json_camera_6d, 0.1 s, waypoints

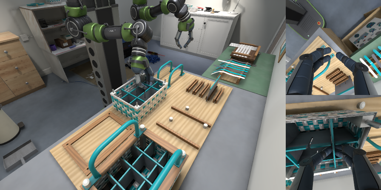R 19 -45 659, 30 79 54, 61 -59 53, 7, tips 0 -13 145, 12 11 146, -12 11 146. L 247 -307 854, 2 77 64, 100 -4 1, 12, tips 0 15 145, 12 -14 147, -12 -14 146. Base. Camera 1273, -3 -77 -64
{"right": {"position": [0.019, -0.045, 0.659], "rotation": [-0.734, -0.173, 0.656, 0.611, -0.589, 0.529], "gripper": 0.007, "thumb": [0.000, -0.013, 0.145], "index": [0.012, 0.011, 0.146], "middle": [-0.012, 0.011, 0.146]}, "left": {"position": [0.247, -0.307, 0.854], "rotation": [-0.033, -0.637, 0.770, 0.999, -0.040, 0.011], "gripper": 0.012, "thumb": [0.000, 0.015, 0.145], "index": [0.012, -0.014, 0.147], "middle": [-0.012, -0.014, 0.146]}, "base": [0.000, 0.000, 0.000]}

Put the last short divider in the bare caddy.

{"right": {"position": [0.020, -0.046, 0.659], "rotation": [-0.731, -0.160, 0.664, 0.609, -0.592, 0.527], "gripper": 0.012, "thumb": [0.000, -0.015, 0.145], "index": [0.012, 0.014, 0.146], "middle": [-0.012, 0.014, 0.146]}, "left": {"position": [0.247, -0.308, 0.855], "rotation": [-0.021, -0.632, 0.774, 1.000, -0.026, 0.005], "gripper": 0.012, "thumb": [0.000, 0.015, 0.145], "index": [0.012, -0.014, 0.147], "middle": [-0.012, -0.014, 0.147]}, "base": [0.000, 0.000, 0.000]}
